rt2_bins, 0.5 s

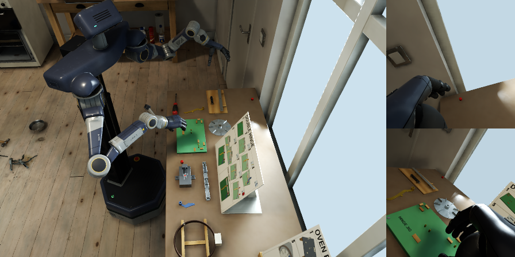R 391 5 992, 4 28 -96, 66 71 24, 35, tips 15 22 124, 21 71 125, 4 72 125, -13 72 121, -28 74 109. L 488 421 1171, 28 -21 -94, -82 -56 -12, 96, tips 15 12 123, 21 -106 124, 4 -106 125, -13 -107 122, -28 -104 102. Base. Camera 832 -903 2077, -24 63 -74, 93 36 0

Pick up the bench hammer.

0 127 128 128 128 128 128 163 128 128 128 128 128 128 128 128 128 128 128 128 128 128 128 127 128 128 128 128 128 0 128 128 128 128 128 128 128 128 128 128 128 128 128 128 128 103 92 161
